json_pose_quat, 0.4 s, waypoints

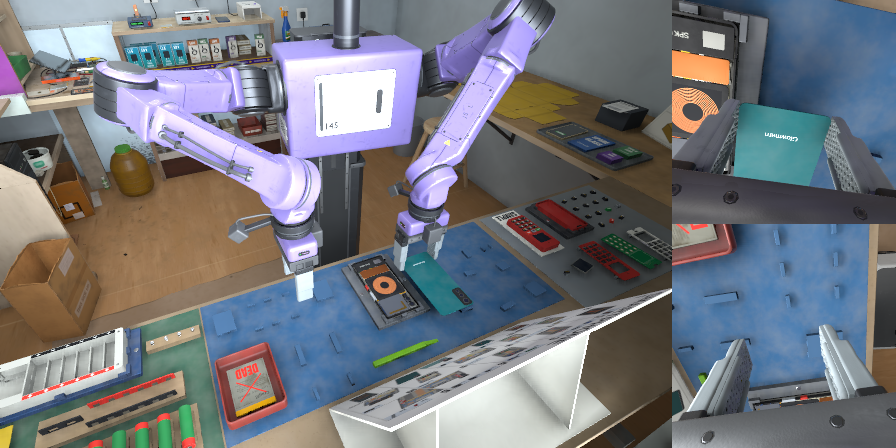R 490 -228 115, 0 0 -100, -99 -13 0, 61. L 441 44 53, 0 0 -100, -12 99 0, 76. Base. Camera 955 -294 618, -75 22 -62, 28 96 0
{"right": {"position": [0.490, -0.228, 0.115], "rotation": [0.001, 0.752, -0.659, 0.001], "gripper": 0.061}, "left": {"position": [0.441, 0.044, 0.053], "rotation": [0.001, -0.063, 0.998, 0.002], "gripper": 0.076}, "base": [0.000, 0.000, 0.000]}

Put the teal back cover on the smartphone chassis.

{"right": {"position": [0.490, -0.229, 0.115]}, "left": {"position": [0.402, -0.040, 0.048], "rotation": [0.001, -0.062, 0.998, 0.000], "gripper": 0.060}}
